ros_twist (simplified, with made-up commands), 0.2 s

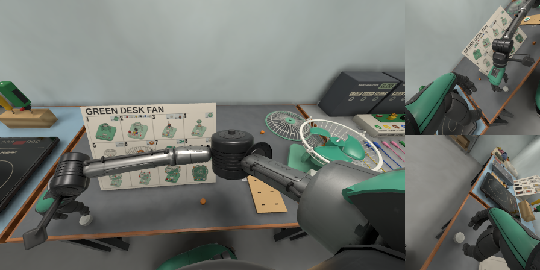R 346 271 75, 1 -1 -100, 26 97 -1, 39, tips 15 19 124, 24 74 125, 6 74 125, -10 40 66, -21 39 60. L 302 390 321, 0 0 -100, -83 55 0, 39, tips 15 -20 124, 24 -74 125, 6 -74 125, -10 -40 66, -21 -39 59. Base. Camera 118 -25 536, 65 -23 -72, -30 -95 3

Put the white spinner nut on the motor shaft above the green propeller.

right_twist: {linear: {x: -0.005, y: 0.013, z: -0.066}, angular: {x: 0.00, y: 0.00, z: 0.00}}
right_gripper: {position: 0.040}
right_thumb: {thumb_x: 0.000, thumb_y: 0.000, thumb_z: 0.000}
right_index: {index_x: 0.000, index_y: 0.000, index_z: 0.000}
right_middle: {middle_x: 0.000, middle_y: 0.000, middle_z: 0.000}
right_ring: {ring_x: 0.000, ring_y: 0.000, ring_z: 0.000}
right_little: {little_x: 0.000, little_y: 0.000, little_z: 0.000}
left_twist: {linear: {x: 0.000, y: 0.000, z: 0.000}, angular: {x: 0.00, y: 0.00, z: 0.00}}
left_gripper: {position: 0.039}
left_thumb: {thumb_x: 0.000, thumb_y: 0.000, thumb_z: 0.000}
left_index: {index_x: 0.000, index_y: 0.000, index_z: 0.000}
left_middle: {middle_x: 0.000, middle_y: 0.000, middle_z: 0.000}
left_ring: {ring_x: 0.000, ring_y: 0.000, ring_z: 0.000}
left_little: {little_x: 0.000, little_y: 0.000, little_z: 0.000}
cmd_vel: {linear: {x: 0.000, y: 0.000}, angular: {z: 0.00}}
